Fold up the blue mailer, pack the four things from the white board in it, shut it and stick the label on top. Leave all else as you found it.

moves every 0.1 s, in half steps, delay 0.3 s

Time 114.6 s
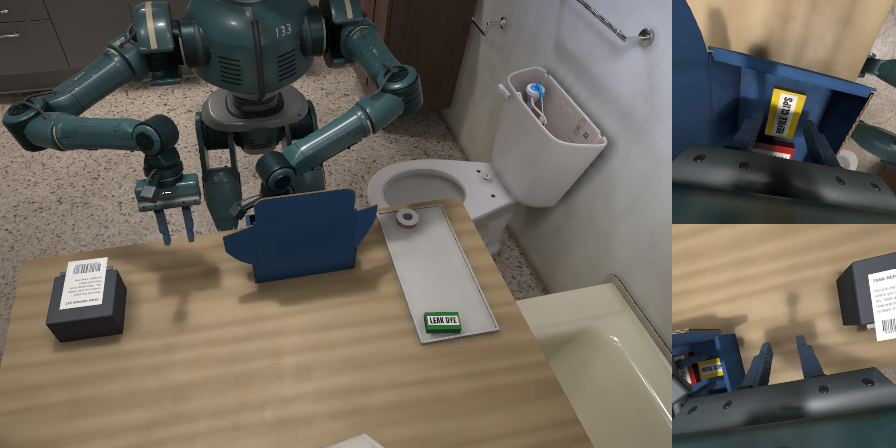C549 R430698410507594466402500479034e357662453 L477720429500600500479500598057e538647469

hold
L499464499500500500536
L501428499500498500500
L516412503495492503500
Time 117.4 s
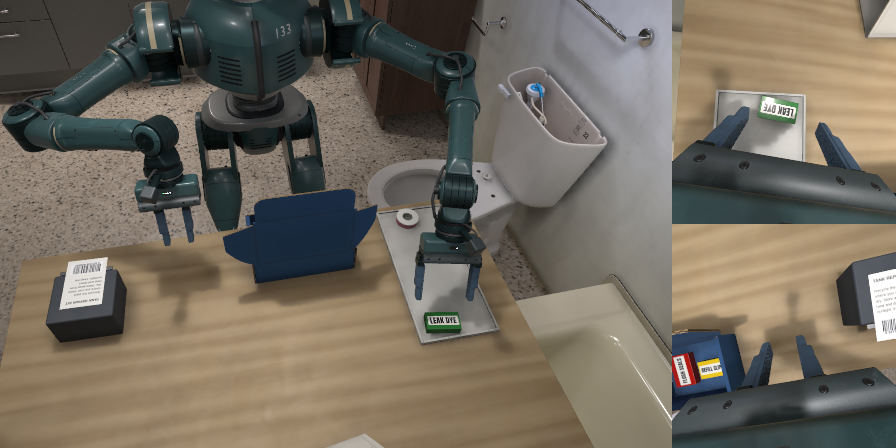C549 R430698409507594466402500479034e357662453 L561711387499586450400497498093e570650490

hold
L501516493500500500495
L502530486
L499536486500502500495
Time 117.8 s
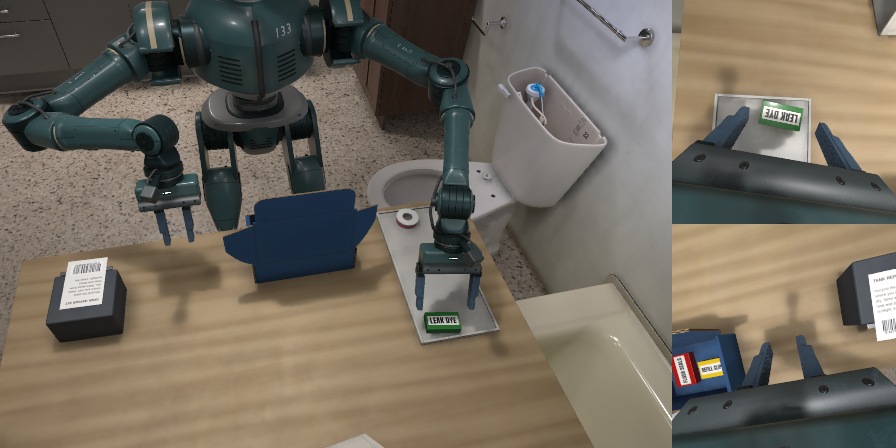C549 R430698410507594466402500479034e357662453 L562714385501587450400500497093e567652486

L499530489
L500528492500500500495
L500528494
L500518497500500500495
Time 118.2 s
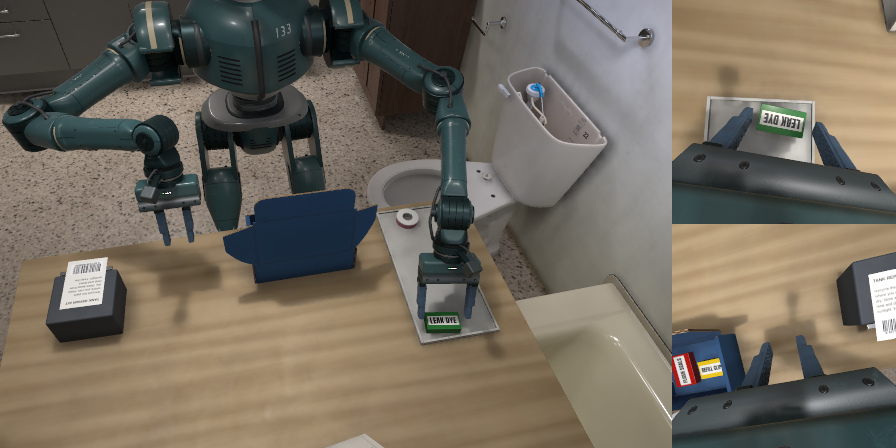C549 R430698409507594467402500479034e357662453 L562720383501587450400500498083e564655484

hold
L500498500499500499495
hold
L503500500500500500495
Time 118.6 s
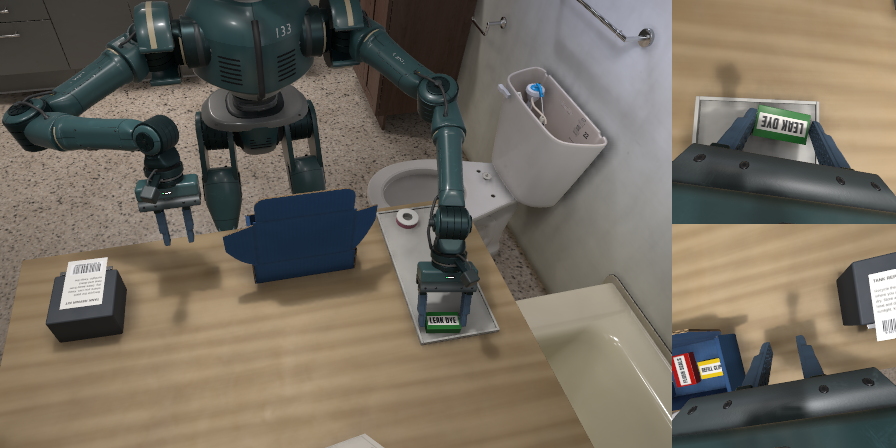C549 R430698410507594467402500479034e357662453 L562725382501587450400500498073e562659482

hold
L500500500500500500495
hold
L500494500
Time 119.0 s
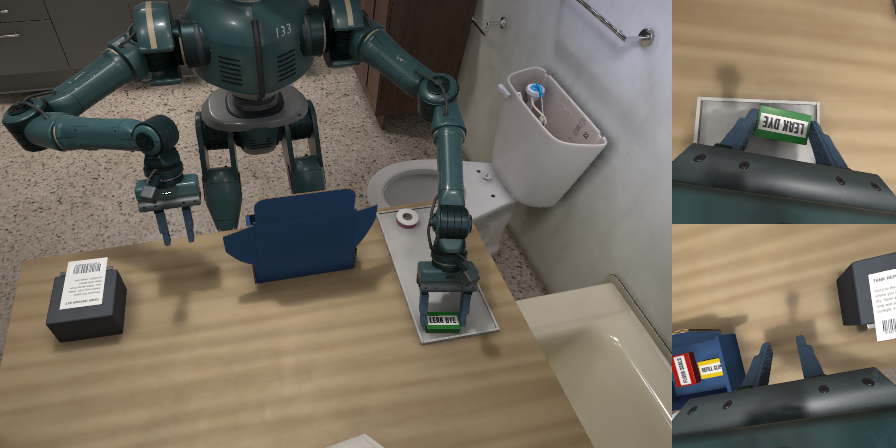C549 R430698410507594466402500479034e357662453 L562725382501587450400500498069e562659482

L500466503
L499438510500502503500
L497428540503506508500
L496434574506508514500
